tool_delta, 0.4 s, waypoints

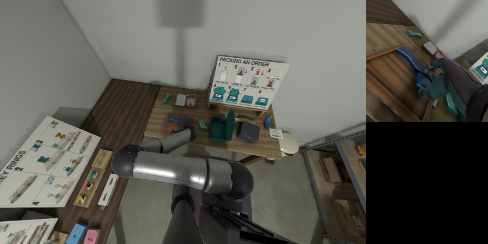R 14 796 407, -1 98 21, -8 -21 97, 48, tips 16 15 124, 24 78 125, 6 79 125, -10 40 63, -22 40 57. Base. Camera 1633, 0 88 48, 100 0 0

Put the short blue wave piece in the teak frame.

R496511503500500500499t500500500i500501500m500500500r500500502l501500502 B500500500
